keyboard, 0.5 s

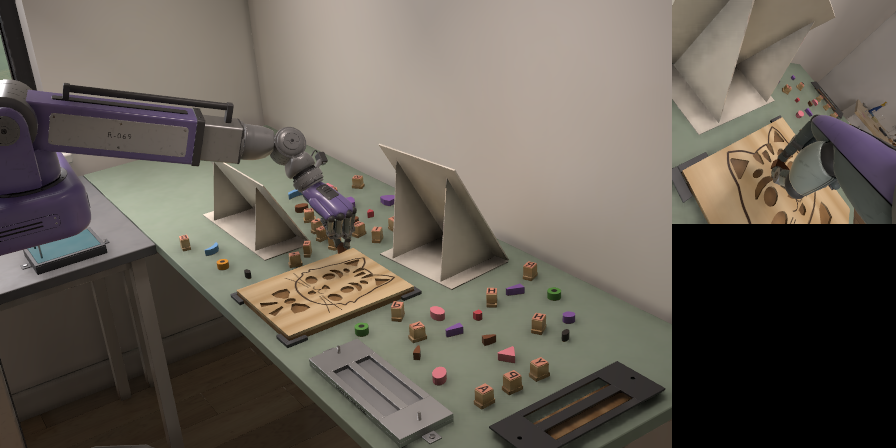R -64 797 1633, -1 100 -1, 79 0 -62, 0, tips 15 38 122, 16 60 122, 7 33 70, -8 29 64, -17 31 57. Base. Camera 883, -4 42 91, 100 9 0

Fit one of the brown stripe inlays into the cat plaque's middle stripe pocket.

> a2 r2 thumb 1 1 -1 index 1 -2 -1 B 24 -7 0.0
